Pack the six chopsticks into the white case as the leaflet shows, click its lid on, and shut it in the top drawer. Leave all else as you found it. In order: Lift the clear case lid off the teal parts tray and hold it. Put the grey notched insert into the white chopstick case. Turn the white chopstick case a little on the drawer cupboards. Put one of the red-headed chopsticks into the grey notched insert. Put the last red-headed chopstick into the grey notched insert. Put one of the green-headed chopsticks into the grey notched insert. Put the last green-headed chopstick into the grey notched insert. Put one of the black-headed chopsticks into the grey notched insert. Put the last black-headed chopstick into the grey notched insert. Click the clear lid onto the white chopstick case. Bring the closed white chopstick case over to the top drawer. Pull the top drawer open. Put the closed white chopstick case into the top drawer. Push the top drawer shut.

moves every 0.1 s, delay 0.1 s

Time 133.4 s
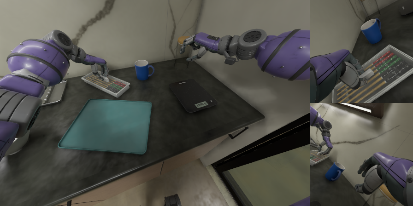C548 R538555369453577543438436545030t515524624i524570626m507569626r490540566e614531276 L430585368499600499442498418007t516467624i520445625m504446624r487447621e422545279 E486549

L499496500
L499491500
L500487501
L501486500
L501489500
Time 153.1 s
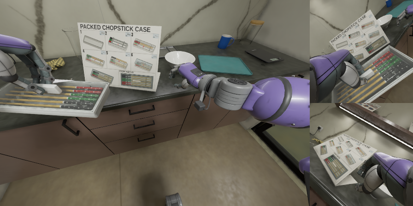C548 R522570339467576555461435565025t515526624i523567626m507566625r490540566e617543267 L432542297500600500484500401007t516467625i521445625m505445624r487447622e383541237 E486549

B499508501
B500507500
B500506500
B499505500
B499505500
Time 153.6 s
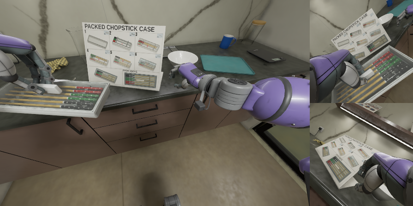C548 R522570339467576555461436566025t515526624i523567626m507566625r490540566e618543267 L432542297500600500484500401007t516467625i521445625m505445624r487447622e383541237 E486549

B500504500
hold
B500501500
hold
hold
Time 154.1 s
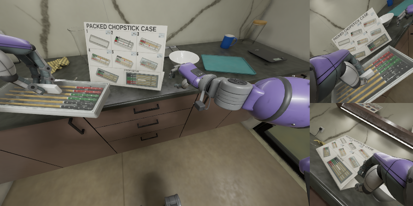C548 R522570339467576555461436566025t515526624i523567626m507566625r490540566e618543267 L432542297500600500484500401007t516467625i521445625m505445624r487447622e383541237 E486549

B500501501
hold
B500502500
B500503500
B499503500
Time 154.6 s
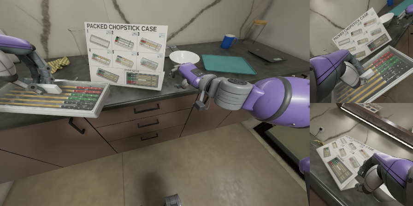C548 R522570339467576555461435565025t515526624i523567626m507566625r490540566e617543267 L432542297500600500484500401007t516467625i521445625m505445624r487447622e383541237 E486549

B499503500
B500503500
B500503500
B500504500
B499505500
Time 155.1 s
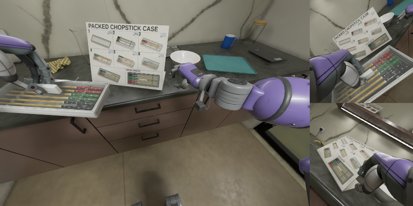C548 R522570339467576555461436566025t515526624i523567626m507566625r490540566e617543267 L432542297500600500484500401007t516467625i521445625m505445624r487447622e383541237 E486549

B499505500
B500505501
B500505501
Lt501482494r500502499 B499505500
B499505500
